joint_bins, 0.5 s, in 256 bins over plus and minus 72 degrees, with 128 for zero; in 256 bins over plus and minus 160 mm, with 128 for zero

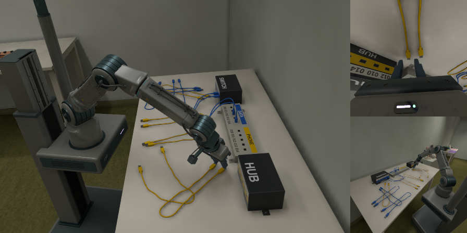R joints 31 46 19 81 12 49 -81, 677 -125 50, 22 33 -92, -82 57 0, 30. Torso joints 408. Base. Camera 755 -984 816, -22 81 -54, 97 21 -8

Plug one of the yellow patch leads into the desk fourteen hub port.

128 133 128 129 128 122 127 70 128 128 128 128
